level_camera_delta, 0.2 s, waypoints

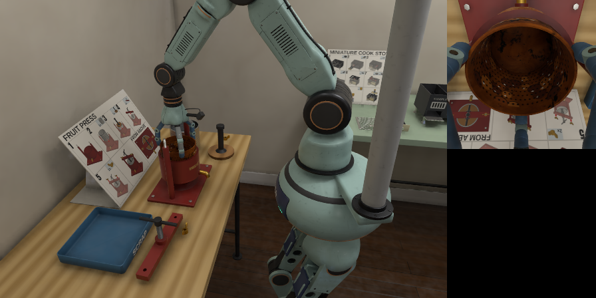R -172 536 936, 0 100 0, -68 0 -73, 120, tips 0 -69 147, 59 33 147, -59 33 147. Base. Camera 1506, -1 51 86, 100 2 0

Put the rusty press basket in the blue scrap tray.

R500493500500500500484t500514502i476488501m524486501 B500500500
